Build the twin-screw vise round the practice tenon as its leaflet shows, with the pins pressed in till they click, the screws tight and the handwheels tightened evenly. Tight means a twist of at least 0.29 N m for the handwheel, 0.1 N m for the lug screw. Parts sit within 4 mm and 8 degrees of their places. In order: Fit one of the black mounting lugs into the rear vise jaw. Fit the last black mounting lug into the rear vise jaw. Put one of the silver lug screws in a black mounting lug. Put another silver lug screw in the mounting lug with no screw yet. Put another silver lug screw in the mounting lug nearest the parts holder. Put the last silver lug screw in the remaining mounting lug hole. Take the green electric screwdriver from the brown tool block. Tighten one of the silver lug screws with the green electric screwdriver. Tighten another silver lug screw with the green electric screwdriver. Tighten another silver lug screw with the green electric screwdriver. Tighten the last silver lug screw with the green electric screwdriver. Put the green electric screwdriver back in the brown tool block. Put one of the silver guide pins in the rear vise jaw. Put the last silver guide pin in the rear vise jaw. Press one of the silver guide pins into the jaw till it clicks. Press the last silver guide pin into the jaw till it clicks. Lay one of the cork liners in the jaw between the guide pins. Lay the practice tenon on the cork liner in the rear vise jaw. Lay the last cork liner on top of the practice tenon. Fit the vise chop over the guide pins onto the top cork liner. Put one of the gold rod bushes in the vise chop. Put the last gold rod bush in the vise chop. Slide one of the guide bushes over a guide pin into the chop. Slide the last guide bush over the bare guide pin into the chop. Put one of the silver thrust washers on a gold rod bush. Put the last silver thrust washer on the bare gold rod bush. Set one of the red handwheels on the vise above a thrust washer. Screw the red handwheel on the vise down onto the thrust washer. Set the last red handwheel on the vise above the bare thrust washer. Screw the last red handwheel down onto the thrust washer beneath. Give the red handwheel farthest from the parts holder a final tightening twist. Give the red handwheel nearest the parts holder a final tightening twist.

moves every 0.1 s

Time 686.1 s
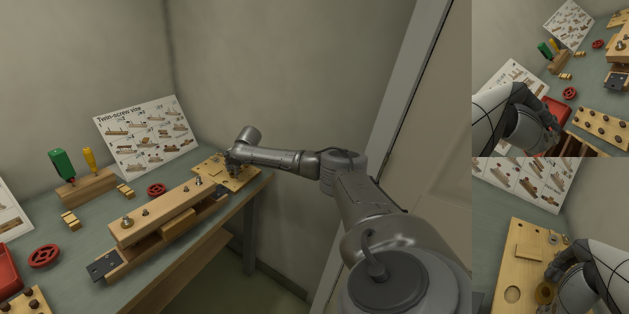C532 R492644454500600500460500592044t514521634i525581636m507581636r489544571e560580364 L367592290500600500535500406000t518455634i526445635m506447635r489455565e351553180 E460531

R500506499
hold
hold
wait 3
R500498498
hold
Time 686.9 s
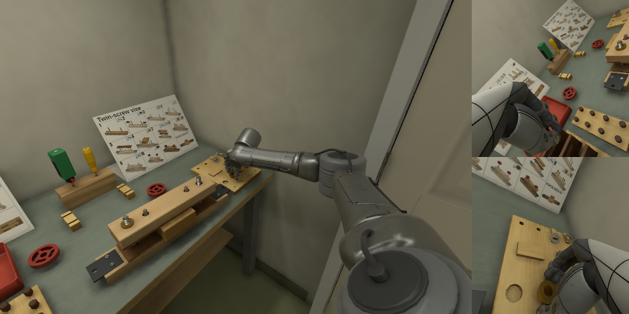C532 R492645454500600500460500592044t514521634i525581636m507581636r489544571e560581364 L367592290500600500535500406000t518455634i526445635m506447635r489455565e351553180 E460531

R500498498
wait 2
Rt500503500i500498500m500497500
Rt501506500i500494500m500494499
hold
Rt501505500i500494500m500494500
Rt501504500i500494500m500495500
